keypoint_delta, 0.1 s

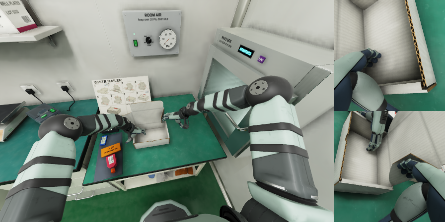R 41 563 430, 0 100 0, -89 0 46, 81, tips 13 -31 89, 19 111 89, 3 110 91, -11 111 87. L -210 678 393, -24 94 -22, -67 -33 -67, 81, tips 13 31 89, 18 -110 90, 3 -111 91, -11 -111 88. Base. Camera 1492, 0 71 70, 100 0 0

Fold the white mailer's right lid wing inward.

R510503488512495494511506492t500500500i501502499m500500500r500501500 L498494494502501500503500499t500500500i500500500m502500501r500501500 B500500500
